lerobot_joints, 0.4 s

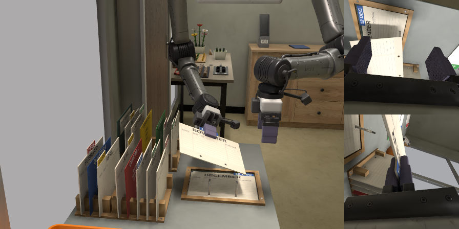R joints -22 -2 -18 89 55 15 6, 368 -88 155, 97 10 -24, 18 41 89, 2. L joints 33 16 -56 86 35 -93 -40, 472 69 216, 0 0 -100, 100 -3 0, 94. Torso joints 601. Camera 1449 -102 593, -94 -9 -32, -10 100 0
{"right_j1.pos": -22.0, "right_j2.pos": -2.4, "right_j3.pos": -18.4, "right_j4.pos": 89.1, "right_j5.pos": 55.5, "right_j6.pos": 15.1, "right_j7.pos": 6.1, "right_grip.pos": 2, "left_j1.pos": 32.7, "left_j2.pos": 15.8, "left_j3.pos": -56.2, "left_j4.pos": 85.6, "left_j5.pos": 35.4, "left_j6.pos": -92.8, "left_j7.pos": -40.5, "left_grip.pos": 100, "t1.pos": 601.4}

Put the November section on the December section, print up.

{"right_j1.pos": -15.3, "right_j2.pos": -2.5, "right_j3.pos": -28.8, "right_j4.pos": 72.4, "right_j5.pos": 56.1, "right_j6.pos": 34.5, "right_j7.pos": 27.5, "right_grip.pos": 0, "left_j1.pos": 32.7, "left_j2.pos": 15.8, "left_j3.pos": -56.2, "left_j4.pos": 85.5, "left_j5.pos": 35.4, "left_j6.pos": -92.8, "left_j7.pos": -40.5, "left_grip.pos": 100, "t1.pos": 601.5}
